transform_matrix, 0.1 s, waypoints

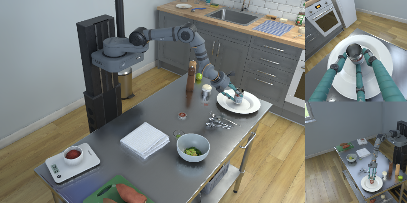R 716 404 73, 49 58 -66, 87 -30 38, 56. Base. Camera 1238 -1025 1009, -53 63 -57, 76 65 1
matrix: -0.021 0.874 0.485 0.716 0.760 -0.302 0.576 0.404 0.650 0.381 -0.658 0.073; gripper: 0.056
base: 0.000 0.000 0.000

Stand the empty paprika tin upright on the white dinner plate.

matrix: -0.021 0.874 0.486 0.715 0.760 -0.302 0.576 0.402 0.650 0.381 -0.658 0.067; gripper: 0.048
